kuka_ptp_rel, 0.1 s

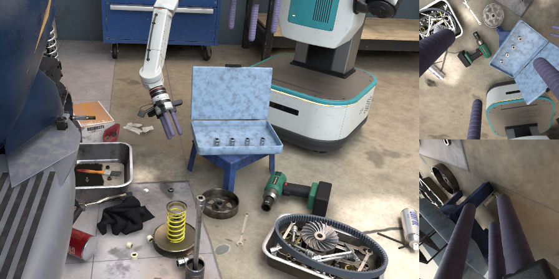R joints 88 48 37 79 18 -35 -47, 613 -261 103, 22 67 -71, 17 -74 -65, 36. L joints 135 -6 15 54 23 -97 46, 729 84 589, 0 0 -100, 0 -100 0, 116. Torso joints 167. Camera 1700 626 862, -73 -48 -48, -59 81 7

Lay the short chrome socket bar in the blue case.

R: PTP_REL {A1 -3.58, A2 1.27, A3 2.22, A4 0.63, A5 6.90, A6 -0.07, A7 -7.07}
R: GRIP(38.7)
